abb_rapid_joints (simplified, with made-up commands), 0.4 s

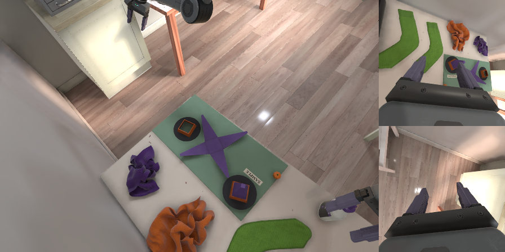R joints 26 -4 91 100 9 -81 51, 249 -665 283, 39 -25 -89, 35 -85 39, 70. L joints -20 42 24 92 -57 -9 -124, 433 488 316, 63 -31 -71, -12 -95 30, 76. Torso joints 786. Base. Camera 677 277 892, -26 -41 -87, -71 70 -11
T_ROB_R: MoveAbsJ [25.5,-4.4,91.1,99.7,8.8,-80.5,51.3], v10, fine, tool0;
T_ROB_R: g_MoveTo 70.3;
T_ROB_L: MoveAbsJ [-19.7,42.0,24.3,91.6,-57.0,-8.6,-123.5], v10, fine, tool0;
T_ROB_L: g_MoveTo 75.7;
Set_torso [785.7];
Set_base [0.0,0.0,0.0];

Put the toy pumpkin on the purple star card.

T_ROB_R: MoveAbsJ [15.0,-9.8,77.6,102.8,-7.5,-73.7,39.7], v150, fine, tool0;
T_ROB_R: g_MoveTo 70.0;
T_ROB_L: MoveAbsJ [-22.3,38.5,22.2,94.5,-51.6,-9.8,-130.0], v100, fine, tool0;
T_ROB_L: g_MoveTo 47.7;
